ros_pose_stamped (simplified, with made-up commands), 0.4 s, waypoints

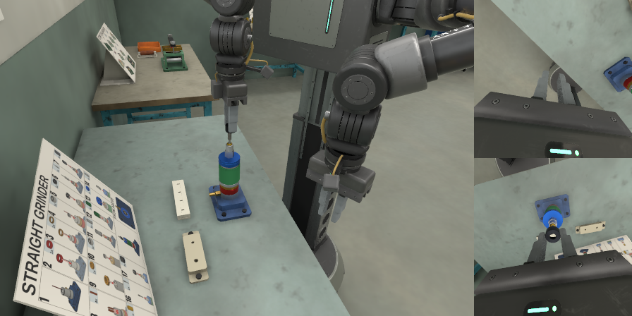R 399 -4 264, -1 0 -100, 50 87 0, 28. L 419 302 180, 0 0 -100, 0 -100 0, 19. Base. Camera 879 464 607, -61 -56 -55, -69 73 2
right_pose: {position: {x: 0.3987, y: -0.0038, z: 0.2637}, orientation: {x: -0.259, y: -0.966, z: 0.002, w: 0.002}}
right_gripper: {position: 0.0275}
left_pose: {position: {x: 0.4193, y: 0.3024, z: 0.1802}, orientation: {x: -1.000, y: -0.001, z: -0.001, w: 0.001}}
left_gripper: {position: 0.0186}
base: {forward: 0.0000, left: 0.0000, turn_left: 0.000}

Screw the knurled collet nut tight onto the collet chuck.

right_pose: {position: {x: 0.3987, y: -0.0055, z: 0.2545}, orientation: {x: -0.259, y: -0.966, z: -0.002, w: 0.000}}
right_gripper: {position: 0.0177}
left_pose: {position: {x: 0.4194, y: 0.3015, z: 0.1805}, orientation: {x: -1.000, y: -0.001, z: -0.001, w: 0.001}}
